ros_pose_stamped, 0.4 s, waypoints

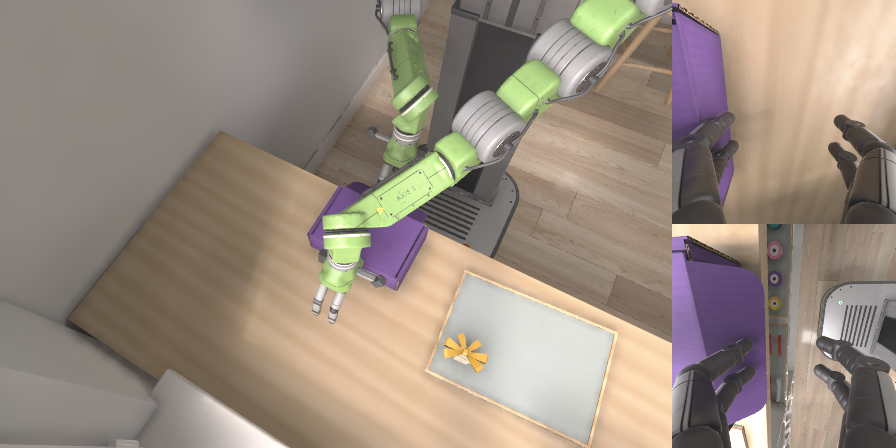R 323 -87 55, 22 0 -98, -97 -3 -22, 70, tips 19 -42 146, 18 44 147, -18 44 147, -18 -43 147. L 629 -74 72, 14 -5 -99, 99 4 14, 111, tips 18 64 147, 18 -63 147, -18 -63 147, -18 63 147. Base. Camera 879 127 1055, -35 -26 -90, -48 87 -6
right_pose: {position: {x: 0.3226, y: -0.0865, z: 0.0548}, orientation: {x: -0.714, y: 0.691, z: -0.080, w: 0.077}}
right_gripper: {position: 0.0697}
right_thumb: {thumb_x: 0.0189, thumb_y: -0.0416, thumb_z: 0.1462}
right_index: {index_x: 0.0184, index_y: 0.0441, index_z: 0.1469}
right_middle: {middle_x: -0.0184, middle_y: 0.0438, middle_z: 0.1470}
right_ring: {ring_x: -0.0184, ring_y: -0.0430, ring_z: 0.1467}
left_pose: {position: {x: 0.6293, y: -0.0744, z: 0.0716}, orientation: {x: 0.691, y: 0.719, z: 0.031, w: 0.068}}
left_gripper: {position: 0.1107}
left_thumb: {thumb_x: 0.0183, thumb_y: 0.0637, thumb_z: 0.1467}
left_index: {index_x: 0.0184, index_y: -0.0630, index_z: 0.1471}
left_middle: {middle_x: -0.0184, middle_y: -0.0629, middle_z: 0.1466}
left_ring: {ring_x: -0.0184, ring_y: 0.0630, ring_z: 0.1471}
base: {forward: 0.0000, left: 0.0000, turn_left: 0.000}

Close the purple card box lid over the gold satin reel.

right_pose: {position: {x: 0.3349, y: -0.0858, z: 0.0332}, orientation: {x: -0.709, y: 0.684, z: -0.119, w: 0.125}}
right_gripper: {position: 0.0736}
right_thumb: {thumb_x: 0.0177, thumb_y: -0.0456, thumb_z: 0.1472}
right_index: {index_x: 0.0184, index_y: 0.0441, index_z: 0.1470}
right_middle: {middle_x: -0.0184, middle_y: 0.0436, middle_z: 0.1470}
right_ring: {ring_x: -0.0184, ring_y: -0.0437, ring_z: 0.1467}
left_pose: {position: {x: 0.6304, y: -0.0748, z: 0.0706}, orientation: {x: 0.691, y: 0.719, z: 0.031, w: 0.067}}
left_gripper: {position: 0.1108}
left_thumb: {thumb_x: 0.0183, thumb_y: 0.0633, thumb_z: 0.1467}
left_index: {index_x: 0.0184, index_y: -0.0633, index_z: 0.1471}
left_middle: {middle_x: -0.0184, middle_y: -0.0635, middle_z: 0.1467}
left_ring: {ring_x: -0.0184, ring_y: 0.0633, ring_z: 0.1470}
base: {forward: 0.0002, left: 0.0001, turn_left: 0.000}
